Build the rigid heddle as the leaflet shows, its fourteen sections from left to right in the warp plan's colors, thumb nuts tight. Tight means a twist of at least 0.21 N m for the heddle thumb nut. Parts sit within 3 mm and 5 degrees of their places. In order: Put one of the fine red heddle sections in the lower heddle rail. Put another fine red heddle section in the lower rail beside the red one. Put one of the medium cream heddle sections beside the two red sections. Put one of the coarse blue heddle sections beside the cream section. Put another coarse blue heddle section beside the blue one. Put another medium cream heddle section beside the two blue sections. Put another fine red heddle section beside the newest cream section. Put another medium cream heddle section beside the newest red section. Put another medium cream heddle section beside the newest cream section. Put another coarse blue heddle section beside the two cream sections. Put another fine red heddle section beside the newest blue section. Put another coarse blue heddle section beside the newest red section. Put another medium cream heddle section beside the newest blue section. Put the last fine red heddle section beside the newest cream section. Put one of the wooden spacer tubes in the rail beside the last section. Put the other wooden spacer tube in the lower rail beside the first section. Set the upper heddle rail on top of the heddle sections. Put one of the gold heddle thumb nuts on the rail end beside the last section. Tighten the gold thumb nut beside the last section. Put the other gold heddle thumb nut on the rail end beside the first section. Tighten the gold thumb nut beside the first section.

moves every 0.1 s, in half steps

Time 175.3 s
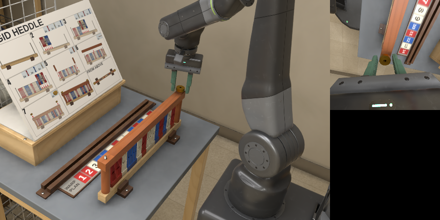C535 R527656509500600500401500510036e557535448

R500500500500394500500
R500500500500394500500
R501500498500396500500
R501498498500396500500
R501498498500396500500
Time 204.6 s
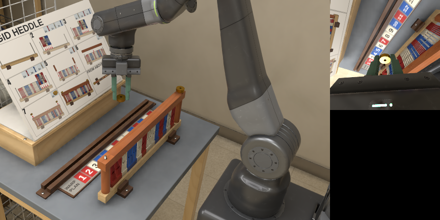C535 R481656487504597476599499514027e533544452

R495486390496472498500
R496488393496472498500
R496488393496472500500
R494486392494472499500
R497486391494472499500
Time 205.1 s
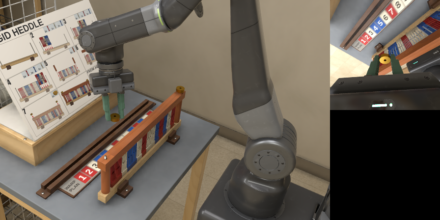C535 R479653458512596475592499540027e536539438

R496486393496474500500
R497488395496476500500
R496492402494480499500
R496498415496486500500
R496502428498492499500
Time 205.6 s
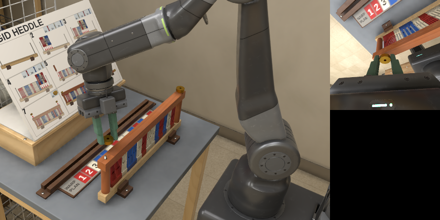C535 R478651432517595475583500556027e538538427

R498504443498496499500
R498506456
R500502478
R501500494
hold
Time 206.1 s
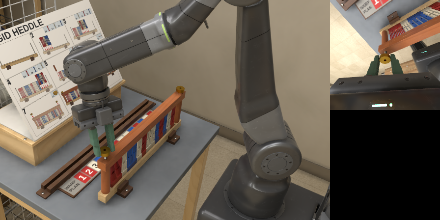C535 R477652424518595475582500557027e538538424

hold
hold
hold
R504498502
hold
R504498502
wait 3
R502502501
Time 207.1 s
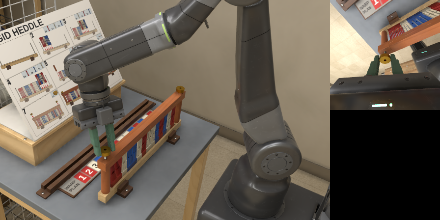C535 R477652425518595475582500557027e538538424

R503506504
R503508504
R504508502
R502508501
R502508501
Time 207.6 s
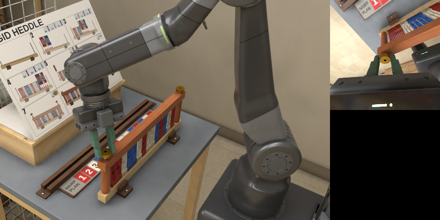C535 R477654425518595475582500557027e536538424

R502506501
R502498501
hold
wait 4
R502498501500500500510
R502498501500500500509
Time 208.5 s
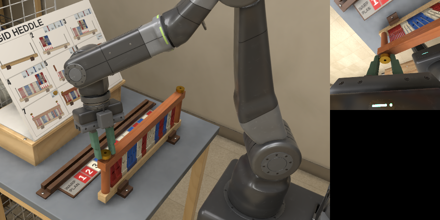C535 R477655425518595475582500557027e536538424

hold
hold
R502500501
R502500501503500504500
R502500501508500506500
R503502499513500509500
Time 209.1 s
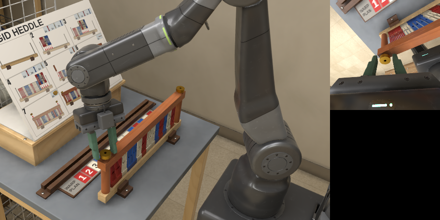C535 R477655425515596478582500557036e537538424

R503504499520500514500
R502504501522500518500
R504504502525500517500
R502502501522500514500
R502500501515500510500
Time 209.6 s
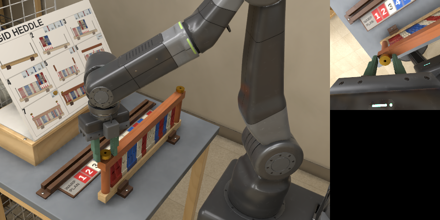C535 R477656425502600498582500557036e544536420

R502500501508500506500
hold
hold
R502500501499500502464
hold
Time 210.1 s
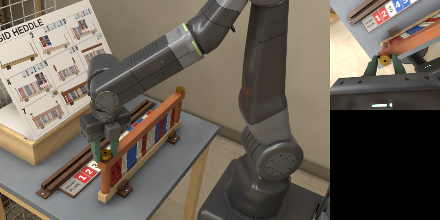C535 R477656425499600500582501557036e546535419

hold
hold
hold
hold
R502500501501544498500
R502500501501588498500
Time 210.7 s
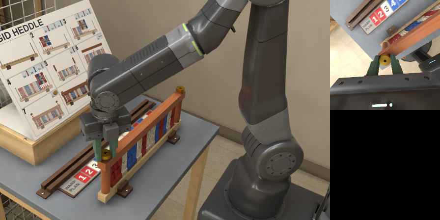C535 R477656425500600500589500546027e546535419

R502498501500606500500
R502498501500606500500
R502498501498606499500
R502498501498606499500
R502498501500606500500
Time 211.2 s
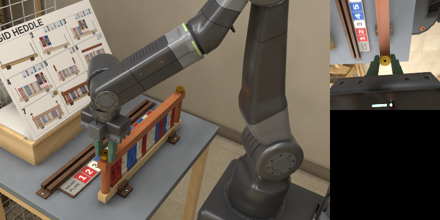C535 R477656425500600500583500444027e546535419

R502498501500606500500
R502498501500606500500
R502498501500606500500
R502498501500606500500
R502498501500608500500
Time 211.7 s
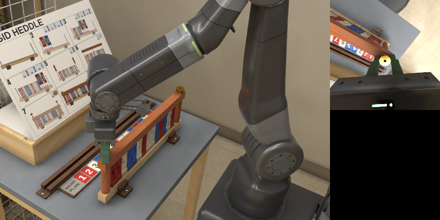C535 R477656425500600500509500400027e546535419

R501498503500608500500
R501498503500606500500
R501498503500606500500
R501498503500606500500
R501498503500606500500
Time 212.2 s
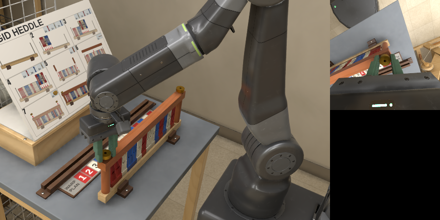C535 R477657425500600500416500446027e545535419

R501498503500606500500
R501498503500606500500
R501498503500608500500
R501498503500608500500
R501498503500606500500
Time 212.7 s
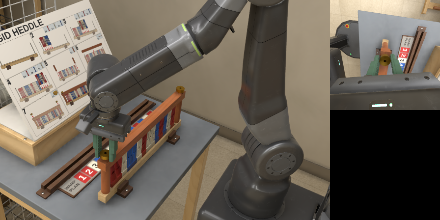C535 R477657425500600500409500541027e545535419

R501498503500606500500
R501498503500600500510
R501498503500568500509
R503498504500532500500
R503498504500512500500
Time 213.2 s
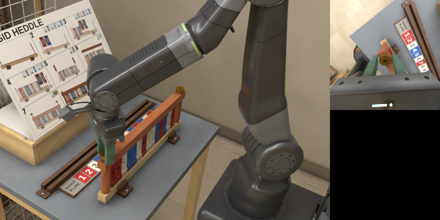C535 R477656425500600500449500586036e545535419

R502498501
hold
hold
hold
hold
R502500501500456500500
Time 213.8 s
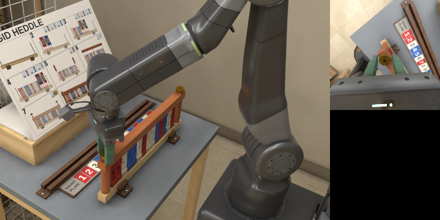C535 R477656425500600500450500587036e545535419

R502500501500412500500
R502498501500396500500
R502498501500396500500
R502498501499396502500
R502500501499396502500
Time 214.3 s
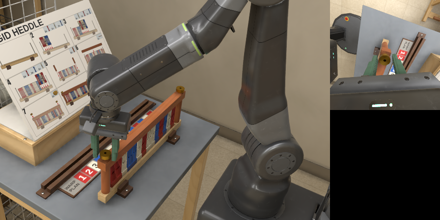C535 R477656425500600500400500506036e546535419

R502500501500394500500
R502500501500394500500
R502498501500396500500
R502498501500396500500
R502498501500396500500
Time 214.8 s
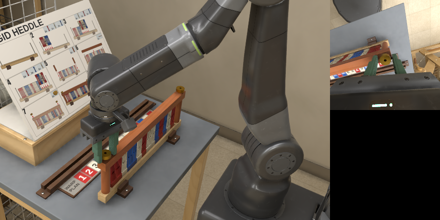C535 R477656425500600500439500420036e546535419

R502500501500396500500
R502500501500394500500
R502500501500394500500
R502498501500396500500
R502498501502396501500
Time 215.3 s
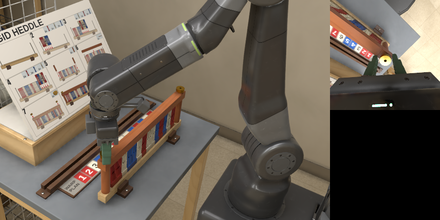C535 R477656425500600500531500405036e545535419

R502498501502396501500
R503500499500396500500
R502500501500394500500
R502500501500394500500
R502498501500396500500
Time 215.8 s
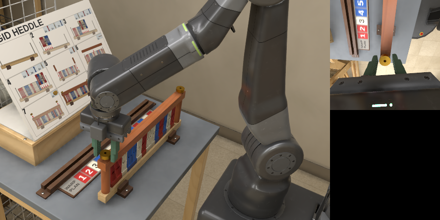C535 R477656425500600500593500464036e546535419

R500498500500396500500
R500498500500396500500
R502500501500396500500
R502500501500394500500
R502500501500394500500
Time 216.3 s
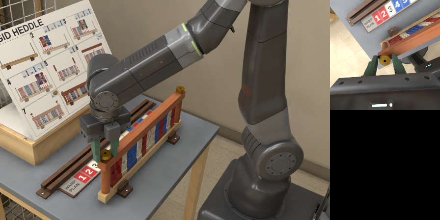C535 R477656425500600500583500556036e545535419

R502498501500396500500
R502498501500402500464
R502500501500432500500
R502500501499468502500
R502498501499490502500
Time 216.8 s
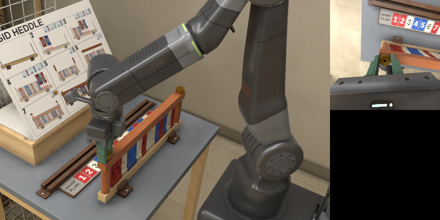C535 R477657425500600500526500597027e545535419

R502498501500498500500
hold
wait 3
R502498501500544500500
R502498501500586500500
R502498501500602500500
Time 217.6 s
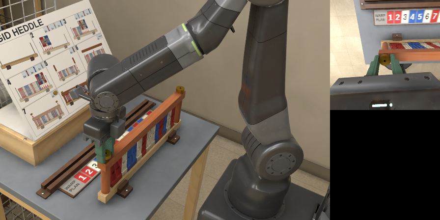C535 R477657425500600500546500589027e545535419

R502498501500604500500
R502498501500606500500
R502498501500606500500
R502498501500604500500
R502498501500604500500
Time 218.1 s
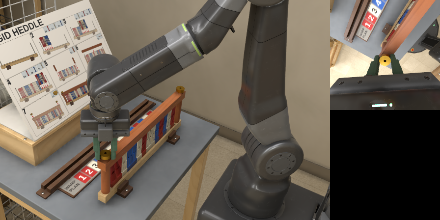C535 R477657425500600500600500503027e545535419

R502498501500606500500
R502498501500606500500
R502498501500604500500
R502498501500604500500
R502498501500604500500
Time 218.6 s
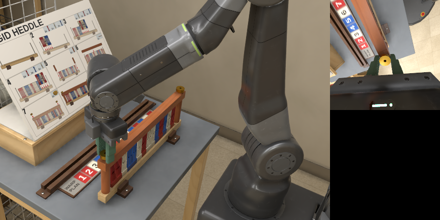C535 R477657425500600500559500419027e545535419

R502498501500606500500
R502498501500606500500
R501498503500604500500
R501498503500604500500
R501498503500606500500
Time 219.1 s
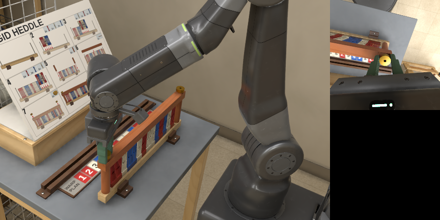C535 R477657425500600500467500406027e545535419

R501496503500606500500
R501496503500604500500
R501496503500604500500
R501496503500604500500
R501496503500606500500
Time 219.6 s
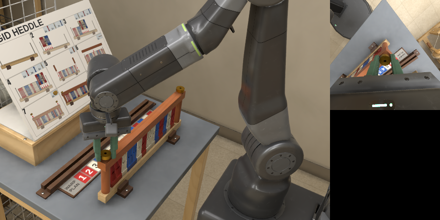C535 R477657425500600500403500474027e545535419

R501496503500606500500
R501496503500604500500
R501496503500604500500
R501496503500606500500
R503496504500600500510
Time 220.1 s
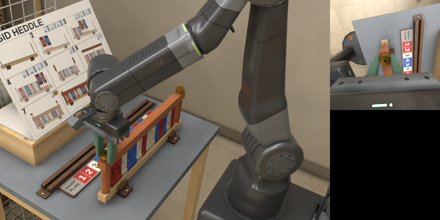C535 R477657425500600500425500566027e545535419

R503496504500566500509
R503496504500532500500
hold
hold
R502498501
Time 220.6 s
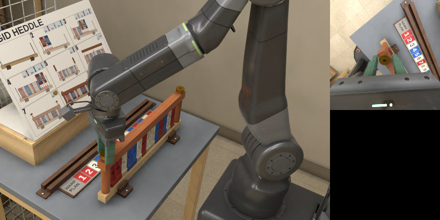C535 R477656425500600500450500586036e546535419

hold
hold
hold
R502500501500458500500
R502500501500414500500
R502498501500396500500
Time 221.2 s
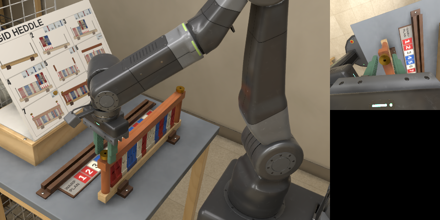C535 R477656425500600500420500559036e545535419

R502498501500396500500
R502498501500396500500
R502500501500396500500
R502500501500394500500
R502500501500394500500
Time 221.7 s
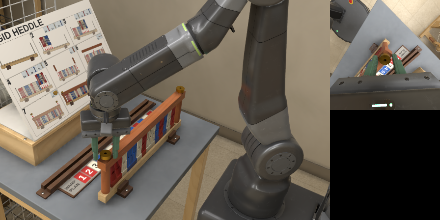C535 R477656425500600500406500467036e545535419

R503498499500396500500
R503498499500396500500
R502500501500396500500
R502500501500396500500
R502498501500394500500
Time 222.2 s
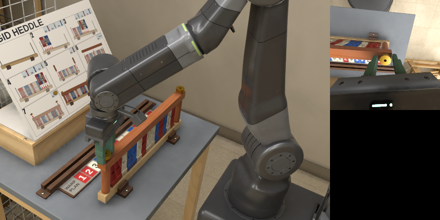C535 R477656425500600500474500403036e545535419

R502498501500394500500
R502500501500396500500
R502500501500396500500
R502498501500396500500
R500498500500394500500
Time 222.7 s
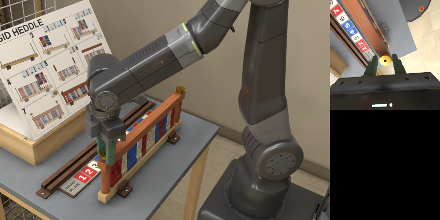C535 R478656425500600500557500418036e545535419

R500500500500394500500
R502500501500396500500
R502498501499396502500
R502498501499396502500
R502500501500396500500
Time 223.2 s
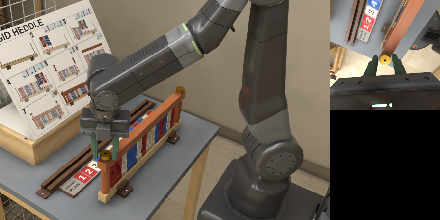C535 R477656425500600500599500511036e546535419

R502500501500394500500
R502498501500394500500
R502498501500396500500
R502500501500396500500
R502500501500402500464
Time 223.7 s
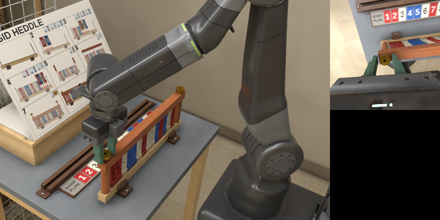C535 R477656425500600500547500588036e545535419

R502498501499432502500
R502498501499468502500
R502500501500490500500
hold
hold
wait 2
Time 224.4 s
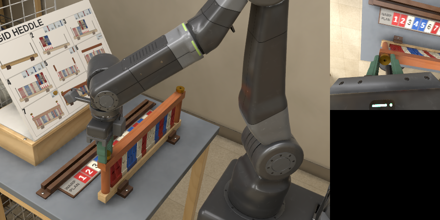C535 R477656425500600500525500597027e545535419

R502500501500542500500
R502500501500586500500
R502500501500604500500
R502500501500604500500
R502500501500606500500
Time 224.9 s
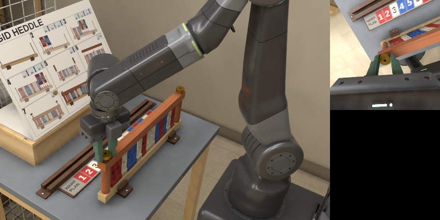C535 R477656425500600500575500566027e546535419

R502500501500606500500
R502500501500604500500
R502500501500604500500
R502500501500606500500
R502500501500606500500
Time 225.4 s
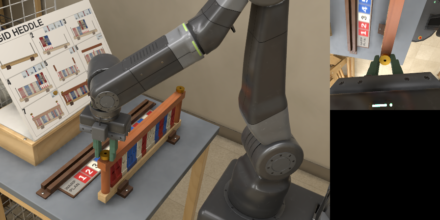C535 R477656425500600500594500465027e546535419

R502500501500604500500
R502500501500604500500
R502498501500604500500
R502498501500606500500
R502498501500606500500
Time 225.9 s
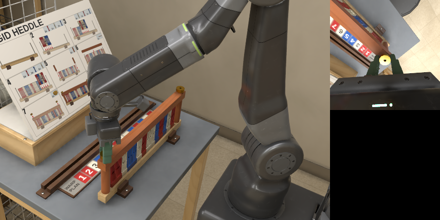C535 R477656425500600500533500406027e546535419

R502498501500604500500
R502498501500604500500
R502498501500606500500
R502498501500606500500
R502498501500604500500
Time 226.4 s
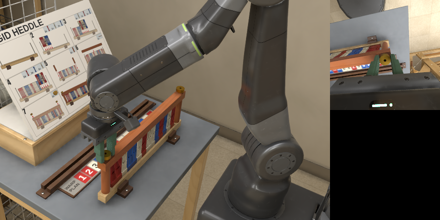C535 R477656425500600500433500426027e545535419

R502498501500604500500
R502498501499604502500
R502498501499606502500
R502498501500606500500
R502498501500604500500
